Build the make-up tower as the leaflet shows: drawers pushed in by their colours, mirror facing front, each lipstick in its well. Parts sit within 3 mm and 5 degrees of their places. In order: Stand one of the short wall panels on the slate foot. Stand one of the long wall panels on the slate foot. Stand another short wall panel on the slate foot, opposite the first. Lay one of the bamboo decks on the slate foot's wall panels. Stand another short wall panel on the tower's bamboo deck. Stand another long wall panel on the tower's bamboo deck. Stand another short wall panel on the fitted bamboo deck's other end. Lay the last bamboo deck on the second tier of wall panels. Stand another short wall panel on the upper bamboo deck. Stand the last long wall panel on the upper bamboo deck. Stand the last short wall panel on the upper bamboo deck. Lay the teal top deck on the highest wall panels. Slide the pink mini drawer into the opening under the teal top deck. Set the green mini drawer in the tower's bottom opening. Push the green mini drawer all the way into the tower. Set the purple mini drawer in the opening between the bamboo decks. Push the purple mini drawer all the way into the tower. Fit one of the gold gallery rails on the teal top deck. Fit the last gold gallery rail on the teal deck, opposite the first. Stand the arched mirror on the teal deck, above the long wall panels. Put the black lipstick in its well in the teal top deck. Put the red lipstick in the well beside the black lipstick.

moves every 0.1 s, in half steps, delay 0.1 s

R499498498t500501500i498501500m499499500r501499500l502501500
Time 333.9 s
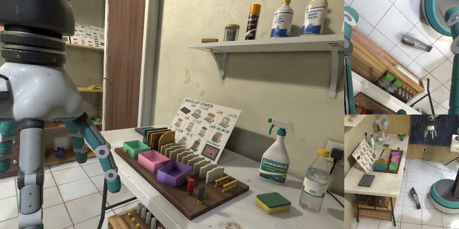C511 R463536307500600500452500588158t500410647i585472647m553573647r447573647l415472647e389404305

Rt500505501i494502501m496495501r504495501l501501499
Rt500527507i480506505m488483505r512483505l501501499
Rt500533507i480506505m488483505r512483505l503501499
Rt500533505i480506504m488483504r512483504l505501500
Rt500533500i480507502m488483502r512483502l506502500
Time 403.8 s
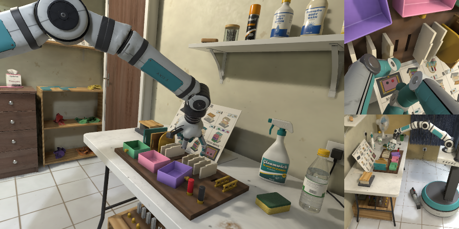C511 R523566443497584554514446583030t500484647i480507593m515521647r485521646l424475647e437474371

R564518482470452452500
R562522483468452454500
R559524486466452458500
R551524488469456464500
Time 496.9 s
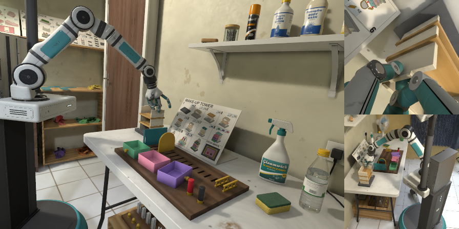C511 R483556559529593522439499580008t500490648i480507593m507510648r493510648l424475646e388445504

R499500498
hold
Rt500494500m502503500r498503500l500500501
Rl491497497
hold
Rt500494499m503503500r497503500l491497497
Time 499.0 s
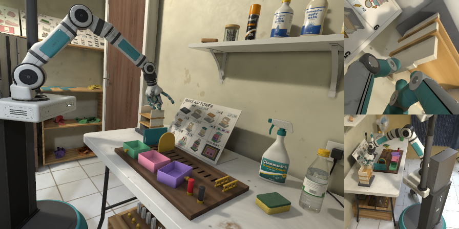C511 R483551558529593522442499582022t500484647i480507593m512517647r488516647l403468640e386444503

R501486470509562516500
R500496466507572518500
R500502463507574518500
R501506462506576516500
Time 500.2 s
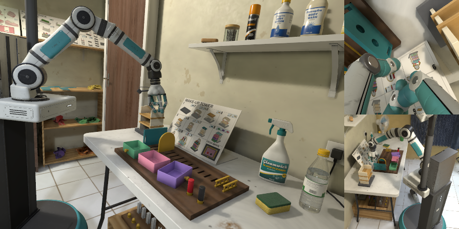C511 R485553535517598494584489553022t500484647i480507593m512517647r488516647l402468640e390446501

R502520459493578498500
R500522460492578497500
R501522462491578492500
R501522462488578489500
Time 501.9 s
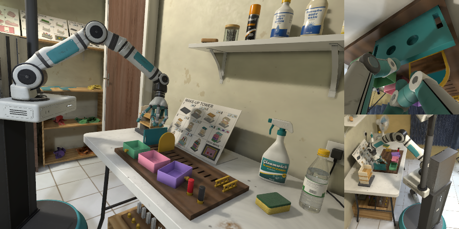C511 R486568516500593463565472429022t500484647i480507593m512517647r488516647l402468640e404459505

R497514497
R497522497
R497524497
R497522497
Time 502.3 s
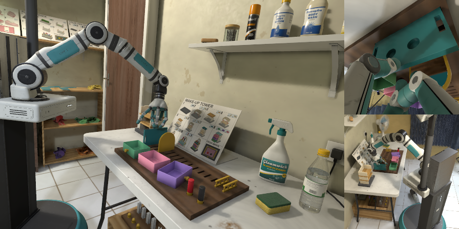C511 R486570516500593463565472429022t500484647i480507593m512517647r488516647l402468640e404460505

R499518498
R499514498
R499508498
R497504497
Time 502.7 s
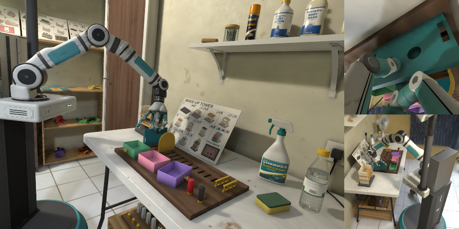C511 R486575516500593463565472429022t500484647i480507593m512517647r488516647l402468640e406462506

hold
hold
hold
Rt500514497m495493500r505493500
hold
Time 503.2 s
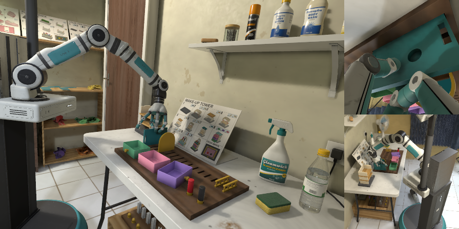C511 R486576515500593463565472429022t500484647i480507593m512517647r488516647l402468640e406463506

Rm495493500r505493500
Rt500511495m494491498r505492499
Rt500515491m494490497r505491498
Rt500518488m494488495r505488496
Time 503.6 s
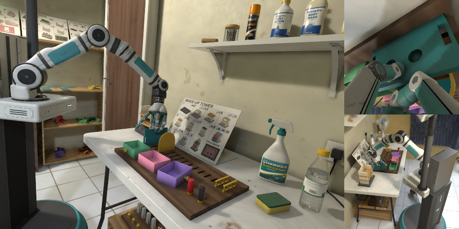C511 R486576515500593463565472429012t500492647i480507593m509514650r491514649l402468640e406463506

Rt500520485
Rt500522484
Rt500523482m496488495r503488495
hold
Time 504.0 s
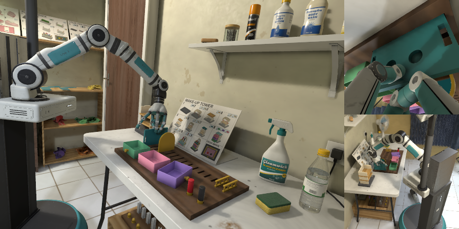C511 R486576515500593463565472429010t500495645i480507593m508514650r492515651l402468640e406463506

hold
R497482500
R497464500503502500500
R489446499514508501500
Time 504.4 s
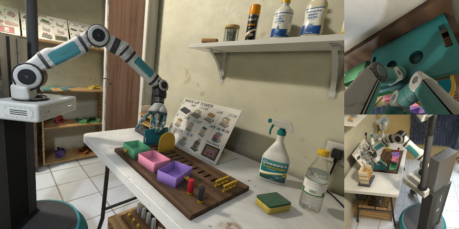C511 R486575515500593463565471430010t500497643i480507593m508516651r492516651l402468640e406462506

R479434500528516502500
R467422505545524501500
R459418511558530500500
R456416519565532499500
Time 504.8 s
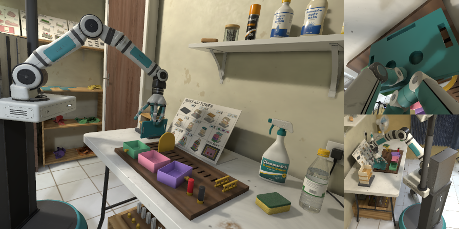C511 R483564516497597477559483421010t500498643i480507593m508516651r492517652l402468640e398452499

R457416527570534498500
R458418534570536495500
R460422540569538494500
R463430545566540494500
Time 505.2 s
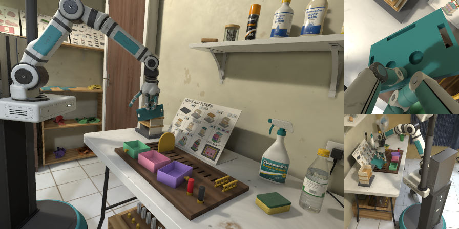C511 R473545524501595531535529411010t500498642i480507593m508517651r492517652l402468640e383439487

R464436550563540493500
R468442554557540493500
R472450556553540494500
R476462561547538496500
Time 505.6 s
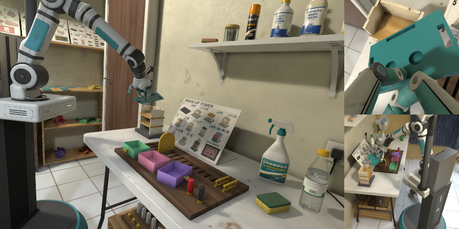C511 R466531536520572566513565425010t500499642i480507593m508517651r492517652l402468640e367432483

R481472561544536499500
R487484564538536501500
R492496565532534504500
R497512564526532509500
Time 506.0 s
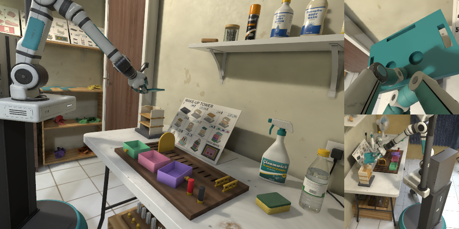C511 R463524550541549577496586448010t500499642i480507593m508517651r492517652l402468640e359430484

R504530560520532511500
R506542550515528514500
R506542534508518512500
R506532519504510507500
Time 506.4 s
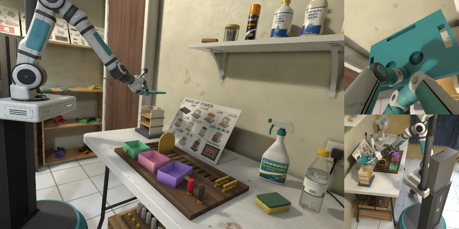C511 R464529563555541573478591465010t500499642i480507593m508517651r492517652l402468640e364431489

R502516506501506504500
hold
hold
hold
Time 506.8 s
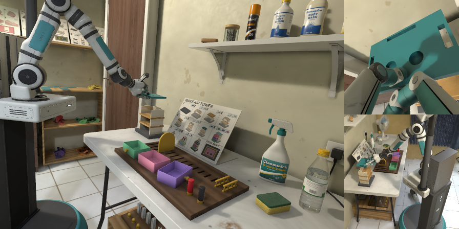C511 R465534566557543570473590467010t500499642i480507593m508517651r492517652l402468640e367433492

R499528498500500497500
R500556500
R500562500
R499548498
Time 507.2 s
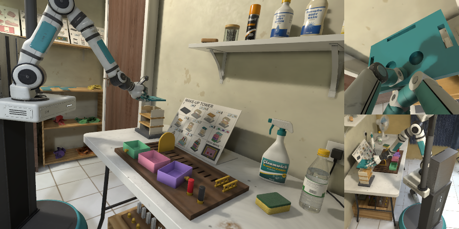C511 R465540566557542570474591467010t500499642i480507593m508517651r492517652l402468640e372435494

R497528497
hold
hold
hold
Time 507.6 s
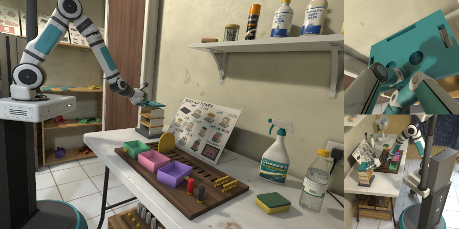C511 R465548566557542570474591467010t500499642i480507593m508517651r492517652l402468640e377437497

hold
hold
R499508498499502498500
R497516497
R497516497499502498500
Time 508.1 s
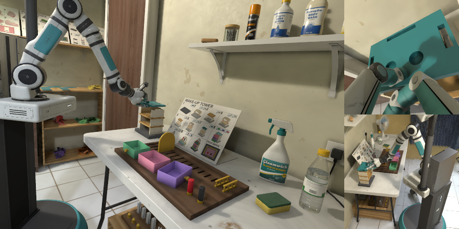C511 R465548566557542570474591467010t500499642i480507593m508517651r492517652l402468640e377438497

R499510498
R499506498
R499504498
R497504497
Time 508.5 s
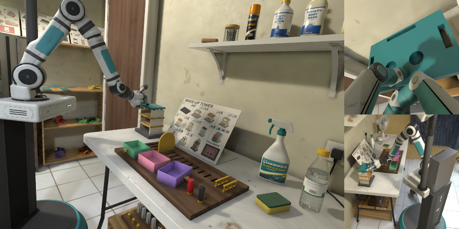C511 R465552566559543569474590466010t500499642i480507593m508517651r492517652l402468640e379439498

R496504498
R499504498
R499502498
hold
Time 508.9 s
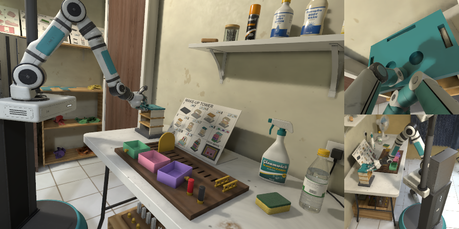C511 R465553566559542569474591466010t500499642i480507593m508517651r492517652l402468640e381440499

hold
Rt500484504m502503501r498503501l514505507
Rt500487501m503505501r497505501l516505508
Rt500488499m506506500r494506500l519506508
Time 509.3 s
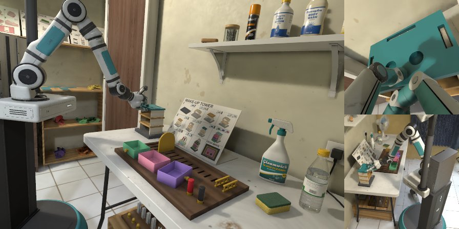C511 R465553566559542569474591466011t500497642i480507593m508517651r492517652l404469641e381440499

Rt500490501m507506500r494506500l519506506
Rt500497503m507505500r493506500l518506505
Rt500500504m505504499r495504499l515505503
Rt500503502m503502498l511504501
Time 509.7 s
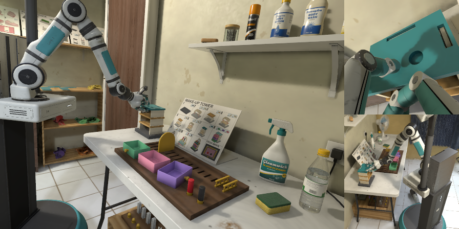C511 R465553566559542569474591466032t500482644i480507593m514523652r486523652l427476650e381440499

Rt500503501m502500498r498500498l508503500
Rm500498497r500498497l507502499
Rm499497497l507502499
Rr502497497l506502499
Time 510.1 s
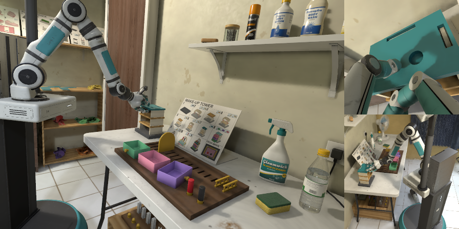C511 R465553566559542569474591466033t500486647i480507593m517524649r483524650l439480651e381440499

Rl506502498
Rr501499499l506502498
Rl506502498
Rl506502498
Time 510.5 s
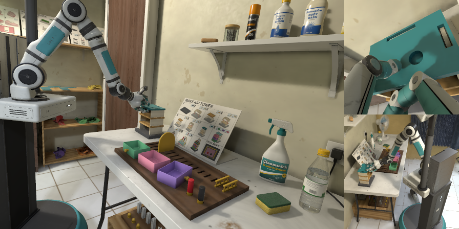C511 R465553566559542569474591466029t500486647i480507593m516521647r485521647l447483649e381440499

R499500498l505502498
hold
hold
hold
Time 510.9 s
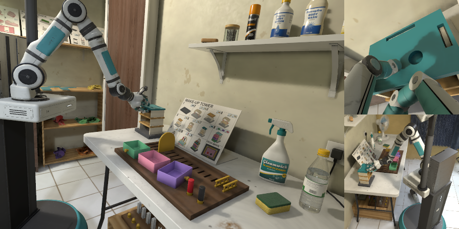C511 R465554566559542569474591466029t500486647i480507593m516521647r485521647l453485647e381440499

R484498487501500502500
R469498476
R463496463503498503500
R467496455505496506500
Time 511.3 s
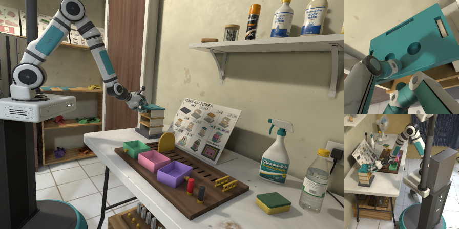C511 R461554563558542569473591467029t500486647i480507593m516521647r485521647l453485647e379439498

R484494442510494512500
R505490429514492519500
R523488417514490525500
R531488407514488528500
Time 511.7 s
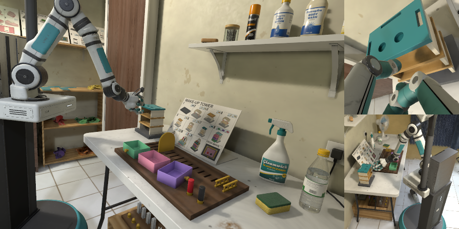C511 R459552550550543575465589473029t500486647i480507593m516521647r485521647l453485647e379437491

R536488401506486529500
R539490398499484530500
R540492397492484531500
R542496395481482530500
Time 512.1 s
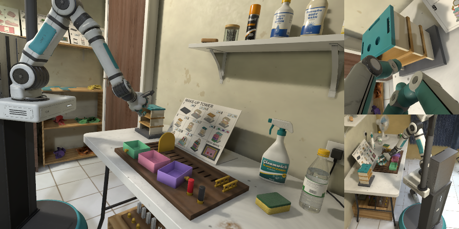C511 R467550529532549581449581471029t500486647i480507593m516521647r485521647l453485647e384439480

R543498397472482529500
R545502396461484531500
R548508396451484532500
R549516397440488531500
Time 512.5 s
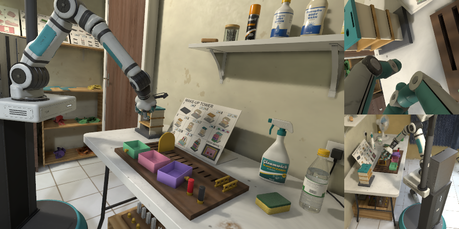C511 R476552505508572569437558448029t500486647i480507593m516521647r485521647l453485647e390443473

R547524399433494529500
R545530406427500526500
R542538414425502523500
R538548422422506520500
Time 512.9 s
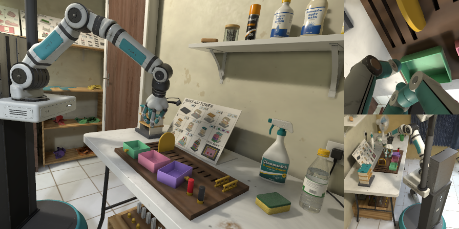C511 R486558482488596527431512429029t500486647i480507593m516521647r485521647l453485647e401451473

R537558429421508515500
R531566441425506511500
R523570454433504505500
R515564469447500503500
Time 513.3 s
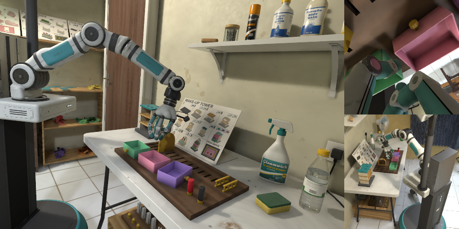C511 R492570467477595480428470437029t500486647i480507593m516521647r485521647l453485647e414466479

R507550484464498502500
R503530495482498500500
R500512500
hold
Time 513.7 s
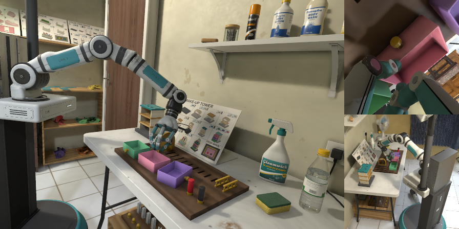C511 R495580460476586454428452449029t500486647i480507593m516521647r485521647l453485647e420477484

hold
hold
R498498501
R498498501
R498498501
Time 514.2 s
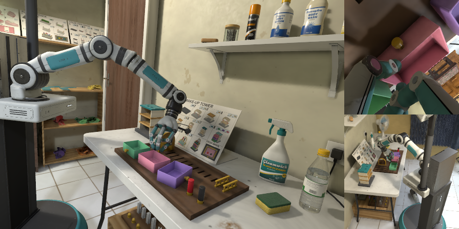C511 R495581461476586454429453449029t500486647i480507593m516521647r485521647l453485647e420478484

hold
hold
R498510501
R498520504499500498500
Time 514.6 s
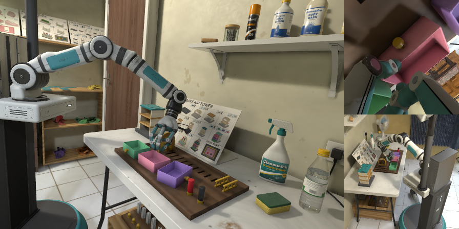C511 R495581461476586454429453448029t500486647i480507593m516521647r485521647l453485647e420478484

R500524503
R500522500
R499518498500500500500
R497516497
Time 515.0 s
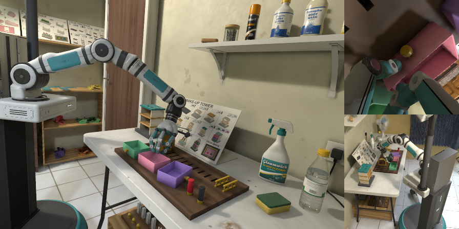C511 R495586462476585454428453449029t500486647i480507593m516521647r485521647l453485647e422481485

R497512497
R497506497
Rr499500500
Rr499500499
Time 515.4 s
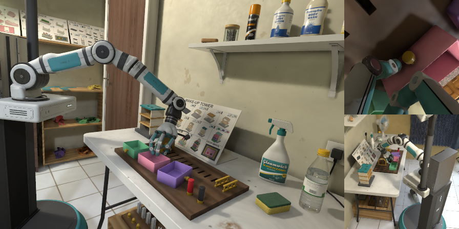C511 R495588462476585454428452449029t500486647i480507593m516521647r485521647l453485647e422482485

Rr498500499
hold
Rr499500500
Rr500500501
hold
R497498497r501500502
Rr501500501
Rr501500500
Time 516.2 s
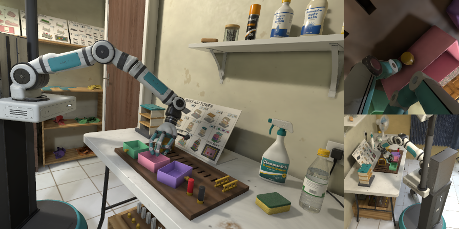C511 R495588462476585454428452449029t500486647i480507593m516521647r484522647l453485647e422482485

Rr500500499
hold
Rt500515494m495493500r505493500
hold
Rm495493500r505493500
Rm495493499r505492499
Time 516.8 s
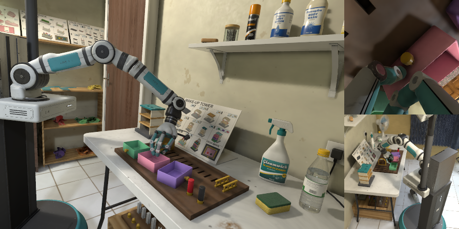C511 R495588462476585454428452449012t500498642i480507593m512516647r488517648l453485647e422482485

Rt500503498m494492498r505493499
Rm495493499r505493499
Rm495493499r504492499
Rt500503499m495492498r505490497
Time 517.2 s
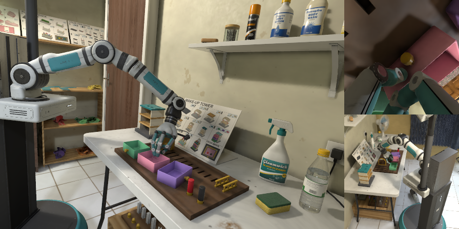C511 R495588462476585454428452449006t500499642i480507593m509513648r491513649l453485647e422482485

Rm494491497
Rm495492496
hold
hold
Rt500504496m493490493r507489493
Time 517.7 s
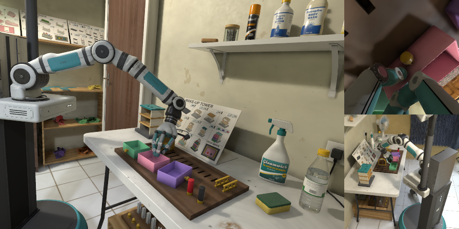C511 R495588462476585454428452449004t500498643i480507593m507511649r492512650l453485647e422482485

Rt500505494m493489493r508489492
Rt500506494
Rt500507494r507490493
Rt500509495m494490494r506490494
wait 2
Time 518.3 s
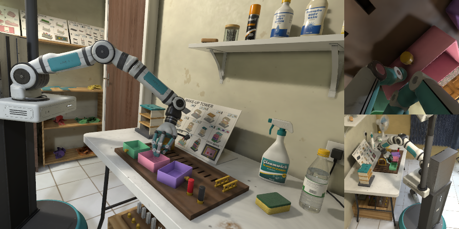C511 R495588462476585454428452449002t500498641i480507593m507510648r493510648l453485647e422482485

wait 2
R497484497
R498466494
R497444490502502496500
R494424487502500493500
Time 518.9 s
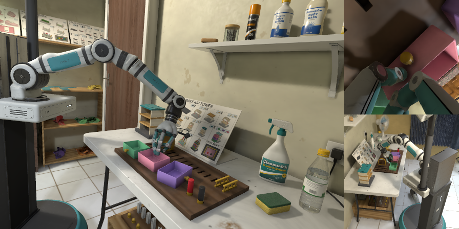C511 R495585461476585454428452449002t500498642i480507593m507511649r493511649l453485647e422480484

R488398484510494494500
R481382484519484494500
R474376488527470495500
R468380496536458496500
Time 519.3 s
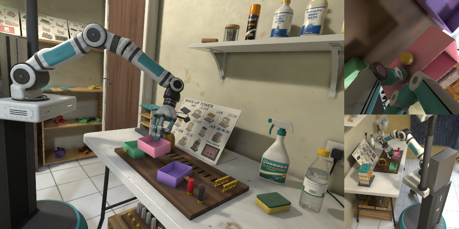C511 R493565459483590459429460442002t500498642i480507593m507511649r493511649l453485647e412464481

R460392505537446494500
R458406515538438491500
R456424525535432488500
R454442532532430485500
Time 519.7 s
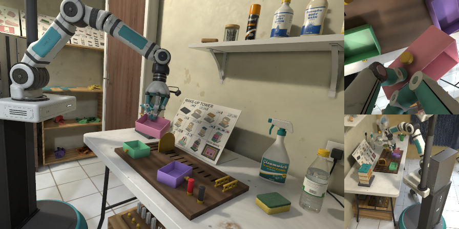C511 R486542461500598481457483411002t500499642i480507593m507511649r493511649l453485647e391443477

R453458540527428482500
R453468546521428479500
R451480553516428476500
R450490559513426473500
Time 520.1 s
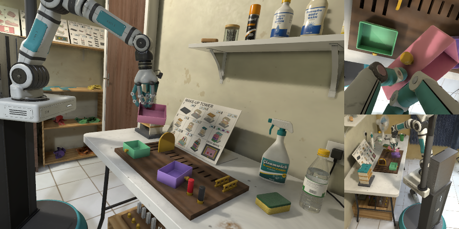C511 R476532470517598505509504400002t500499642i480507593m507511649r493511649l453485647e371433476

R450500564508426469500
R449506570504428468500
R449516576498428467500
R450524580495428467500
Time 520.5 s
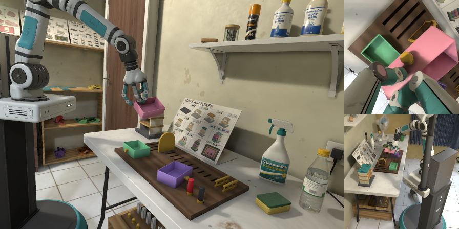C511 R466532485530592524560501420002t500499642i480507593m507511649r493511649l453485647e356429478

R451530584491430465500
R454536587488430465500
R456542593487430466500
R459546596484430469500
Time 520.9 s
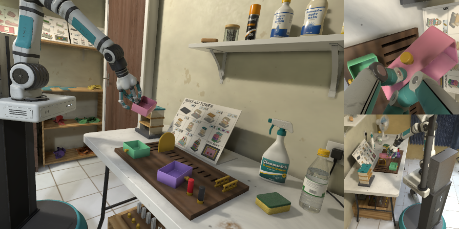C511 R456538504537586535589477461002t500499642i480507593m507511649r493511649l453485647e348428479

R461550602481430469500
R464554605480430470500
R471554601481436474500
R482548592484446482500
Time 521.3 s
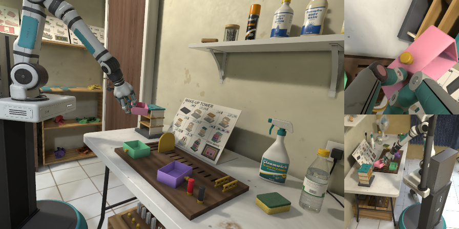C511 R448550526536583542588455514002t500499642i480507593m507511649r493511649l453485647e352429482

R493536575491462489500
R500524552496478495500
R501512528499490498500
R501502510
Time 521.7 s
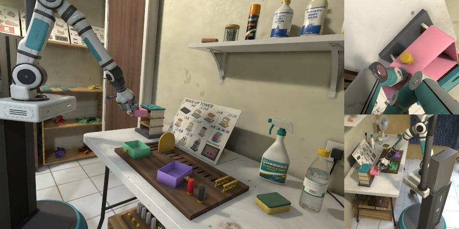C511 R446558543531584545575450542002t500499642i480507593m507511649r493511649l453485647e362431488

R498498501
hold
hold
R501498502504498502500
